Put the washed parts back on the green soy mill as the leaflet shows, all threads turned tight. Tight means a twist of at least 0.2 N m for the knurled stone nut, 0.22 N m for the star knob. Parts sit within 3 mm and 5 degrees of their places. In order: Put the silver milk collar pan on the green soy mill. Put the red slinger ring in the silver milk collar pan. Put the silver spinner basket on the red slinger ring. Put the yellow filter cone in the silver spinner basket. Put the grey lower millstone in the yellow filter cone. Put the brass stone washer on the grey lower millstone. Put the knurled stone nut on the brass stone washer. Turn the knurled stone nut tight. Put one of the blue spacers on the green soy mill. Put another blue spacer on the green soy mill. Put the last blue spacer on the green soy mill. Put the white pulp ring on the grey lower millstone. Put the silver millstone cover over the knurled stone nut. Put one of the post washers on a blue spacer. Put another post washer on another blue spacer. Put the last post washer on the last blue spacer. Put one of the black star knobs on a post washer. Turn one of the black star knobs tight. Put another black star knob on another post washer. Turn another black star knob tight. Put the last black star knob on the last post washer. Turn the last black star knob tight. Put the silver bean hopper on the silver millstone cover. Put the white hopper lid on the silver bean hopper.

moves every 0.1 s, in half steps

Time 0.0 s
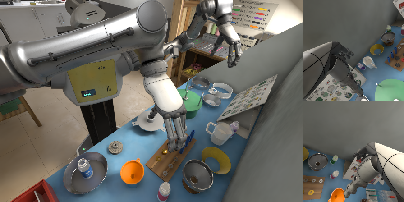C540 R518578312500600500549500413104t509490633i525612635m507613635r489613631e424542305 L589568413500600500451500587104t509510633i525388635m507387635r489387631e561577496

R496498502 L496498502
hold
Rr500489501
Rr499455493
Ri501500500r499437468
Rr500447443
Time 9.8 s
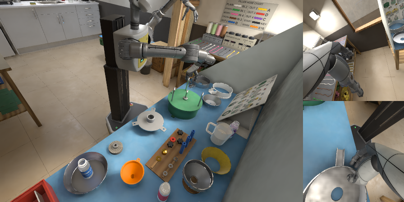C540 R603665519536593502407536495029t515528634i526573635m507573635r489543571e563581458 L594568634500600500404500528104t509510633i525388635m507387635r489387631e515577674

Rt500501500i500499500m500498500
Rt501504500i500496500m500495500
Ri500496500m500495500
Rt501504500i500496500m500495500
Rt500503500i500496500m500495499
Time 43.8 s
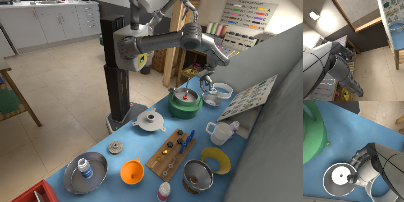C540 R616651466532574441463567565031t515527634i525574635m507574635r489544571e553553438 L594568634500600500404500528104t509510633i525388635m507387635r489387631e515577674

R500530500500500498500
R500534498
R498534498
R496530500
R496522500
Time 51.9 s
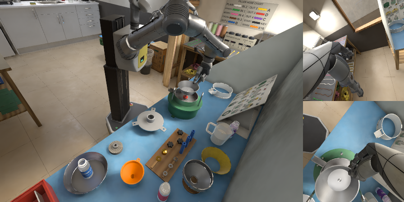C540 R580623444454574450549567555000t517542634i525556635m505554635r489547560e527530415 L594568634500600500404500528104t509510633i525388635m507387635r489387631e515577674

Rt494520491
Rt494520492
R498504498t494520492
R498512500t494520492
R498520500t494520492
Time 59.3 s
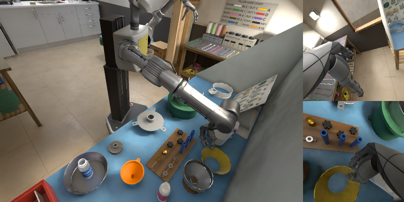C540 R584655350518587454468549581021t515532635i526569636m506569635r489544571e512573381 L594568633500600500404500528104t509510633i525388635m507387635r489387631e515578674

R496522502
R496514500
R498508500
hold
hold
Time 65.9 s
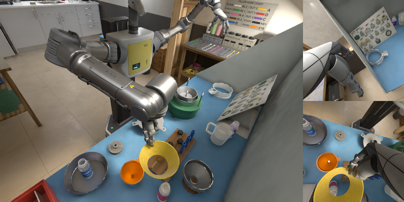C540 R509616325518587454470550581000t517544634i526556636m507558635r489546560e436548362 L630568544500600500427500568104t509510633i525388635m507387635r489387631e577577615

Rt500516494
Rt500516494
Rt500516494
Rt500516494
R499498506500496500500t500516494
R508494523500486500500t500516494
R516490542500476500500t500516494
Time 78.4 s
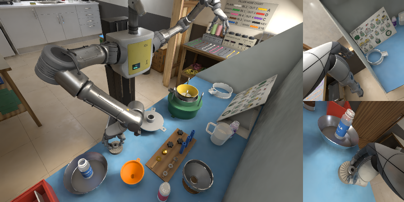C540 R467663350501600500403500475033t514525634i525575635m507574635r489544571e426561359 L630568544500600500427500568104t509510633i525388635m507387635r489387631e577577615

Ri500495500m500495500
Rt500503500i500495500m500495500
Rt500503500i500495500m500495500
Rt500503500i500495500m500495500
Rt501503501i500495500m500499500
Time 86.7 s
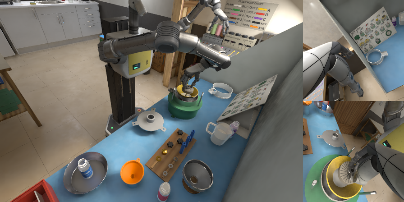C540 R567623433499600500400499495017t515531634i526565635m506565635r489547560e520547408 L630568544500600500427500568104t509510633i525388635m507387635r489387631e577577615

R496504500t497530488
R496504500t497530488
Rt497530489
Rt497530489
Rt497530488
Rt496530488
R496498502t496530488
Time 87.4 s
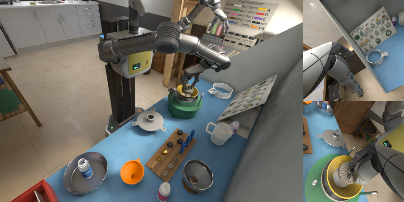C540 R567624433499600500400499495017t515531634i526565635m506565635r489547560e521547408 L630568544500600500427500568104t509510633i525388635m507387635r489387631e577577615

R496504502t496530488
R496512500t496530488
R498524500t496530488
R498532500t496530488
R496532500t496530489
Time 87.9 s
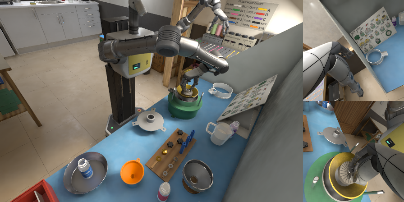C540 R567631433499600500400499495017t515531634i526565635m506565635r489547560e522551407 L630568544500600500427500568104t509510633i525388635m507387635r489387631e577577615

R496528500t496530489
R496518500t496530488
R496506500t496530488
R496502502t496530488
R496502502t497523492i497487495m501489495
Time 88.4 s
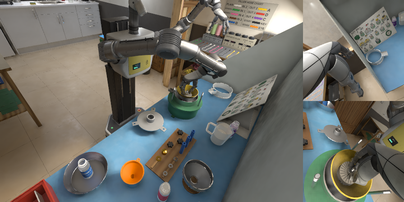C540 R567635434499600500400499495018t515531634i526565635m506565635r489547560e523553407 L630568544500600500427500568104t509510633i525388635m507387635r489387631e577577615

Rt498508498i499496499m500496499
R498500500t500500499i500501500m499500500
Rt500500499m499501500
Rt500501500i500501500m500501500
Rt500501500i500501500m500501500
Rt500498500i500503500m500503500
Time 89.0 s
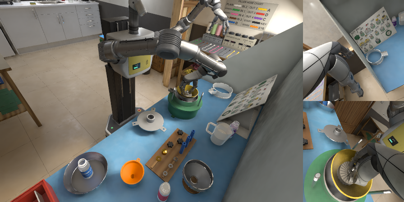C540 R567635434499600500400499495022t515529634i526567636m505567635r489547560e523554407 L630568544500600500427500568104t509510633i525388635m507387635r489387631e577577615

Rt499494500i500509500m500509500r500499503
Rt499491500i500513499m501512499r500497506
Rt499494501i499513500m501508500r500497507
Rt499496501i500506500m501503500r500498507
Ri500499501
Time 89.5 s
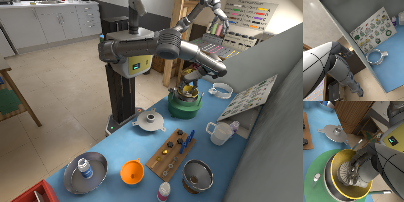C540 R567635434499600500400499495042t514522634i526581635m507578635r489543569e523554407 L630568544500600500427500568104t509510633i525388635m507387635r489387631e577577615

R496498500t500501500i500499500r500500503
R496488500t500502500r500500502
R498474500t501507499i500499499m500498499r500500501
R498456500t501511498i500496499m500496499r500500497e495474510
R496440500t500499500i500499500m500500501r500500501
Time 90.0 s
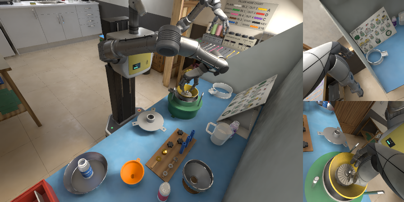C540 R568628433499600500400499495031t515529633i525577635m507575634r489544570e522550407 L630568544500600500427500568104t509510633i525388635m507387635r489387631e577577615

R496430502t499496501i500499501r500500501
R496428500m500502501
R498440500
R498456500
R496476500
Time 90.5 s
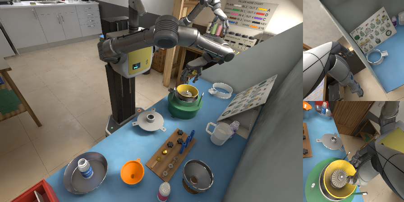C540 R567613434499600500400499495037t514524634i525577636m507578636r489543571e518542408 L630568544500600500427500568104t509510633i525388635m507387635r489387631e577577615

R496492500
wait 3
Ri500501500
Rt499496501i499505501m500496497
Rt498486501i497517502m499481485
Rt496476501i495525501m499471465
Rt496475499i493524499m500477456
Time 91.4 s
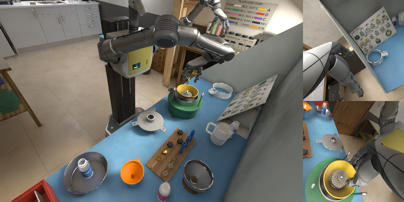C540 R567613433499600500400499495050t512510636i523595638m506557618r489543571e518542409 L630568544500600500427500568104t509510633i525388635m507387635r489387631e577577615

Rt497480497i494518496m501490463
Ri496509497m501497484
Rm500499494
Rm500500497
R496494500500498498500t500502500i500499500
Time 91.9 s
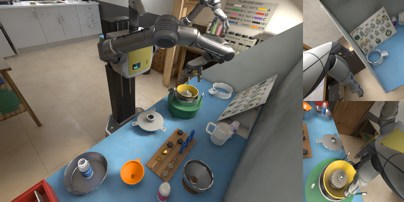C540 R567613433499600500400499495072t509490633i516610635m506546582r489543571e518542409 L630568544500600500427500568104t509510633i525388635m507387635r489387631e577577615

R495476493500488498500t501506501i500495501
R490460483500476500500t502509500i500493500e488466517
R478462459500468500500t502510500i500494499e475452511
R468472438500462500500t502510500i500495499e463458488
R460492419500454500500t502510498i500494499e457472465
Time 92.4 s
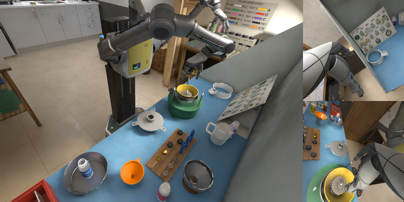C540 R564605425500600500404500472054t511503634i517599636m506547580r489543571e512532408 L630568545500600500427500568104t509510633i525388635m507387635r489387631e577577615

R455512409500450500500t502510494i500492496e455482453
R456522405498448500500t503510491i500490492
R458526407498448500500t503510490i500490490
R455528409498448500500t502510494i500491492
R455530409500448500500
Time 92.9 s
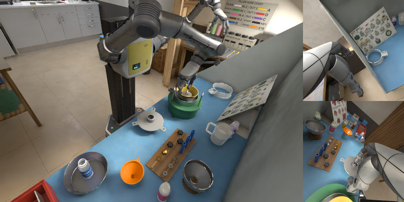C540 R552611401500600500429500430029t515520623i517583625m506547580r489543571e496528393 L630568544500600500427500568104t509510633i525388635m507387635r489387631e577577615

R455530409500448500500t500499499i500496498e435498449
R455530409498448500500i500496500e430508442
R455530409498448500500t500498500
R458530407500448500500t500502500
R457530409500450498500t501505501
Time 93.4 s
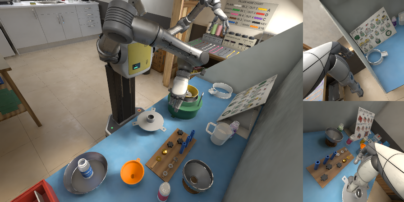C540 R541620376499600501470501404026t515520622i517578624m506547580r489543571e475530377 L630568544500600500427500568104t509510633i525388635m507387635r489387631e577577615

R455530409498448498500
R455530409498448498500t500501500i501497499m500500499
R455532409500448500500t500501500i500500499m500501500e401528463
R457540411500448500500e407534468
R461548415498448498500e413542471
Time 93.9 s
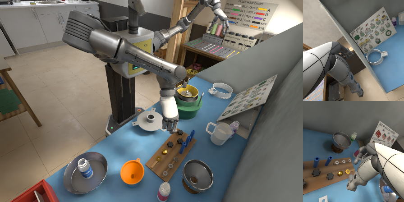C540 R529629351499600501519501402022t515524622i517577623m506547580r489543571e448538366 L630568544500600500427500568104t509510633i525388635m507387635r489387631e577577615

R464562426500450498500i500500501e424548474
R469574436500450498500m500499500e440552477
R477582453500450498500e462552480
R485584472500454496500e482546482
R492570485500466496500e496536485
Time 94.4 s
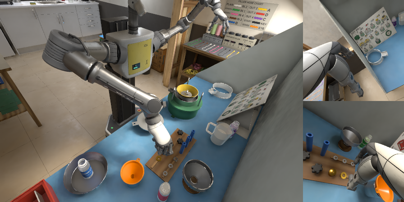C540 R523649337499600501562501421022t515524622i517577624m506547580r489543571e435550361 L630568544500600500427500568104t509510633i525388635m507387635r489387631e577577615

R494548495500476498500
R498524500
R498508502500496498500
hold
R498498500
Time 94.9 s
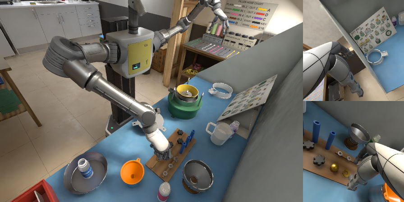C540 R522656336499600501570501429022t515524622i517577624m506547580r489543571e434554360 L630568544500600500427500568104t509510633i525388635m507387635r489387631e577577615

hold
R498500500
R500510502
R500520502498502498500
R500528500
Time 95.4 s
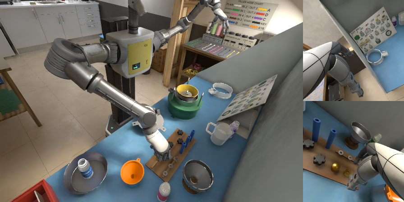C540 R523659336500600500570500428022t515524622i517577624m506547580r489543571e435555359 L630568544500600500427500568104t509510633i525388635m507387635r489387631e577577615

R498530500
R498530500
R498528500
R498520502
R498512502
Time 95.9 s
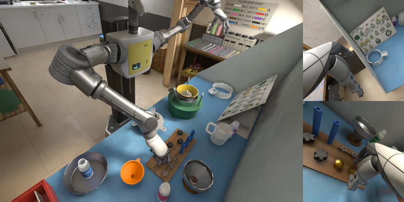C540 R523666336500600500570500428022t515524622i517577624m506547580r489543571e438559357 L630568544500600500427500568104t509510633i525388635m507387635r489387631e577577615

R498506500
R498504500
hold
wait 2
Rt501504500i501496500
Rt501505500i501494500
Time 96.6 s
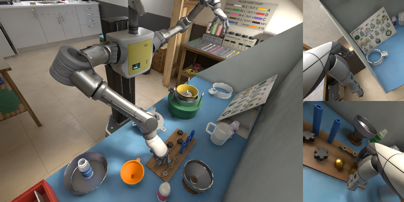C540 R523667336500600500570500428021t515525622i517576624m506547580r489543571e438560357 L630568544500600500427500568104t509510633i525388635m507387635r489387631e577577615

Rt501505500
Rt501505500i500494500
Rt501505500i500494500
Rt501505500i501494500
Rt500501499i500498499
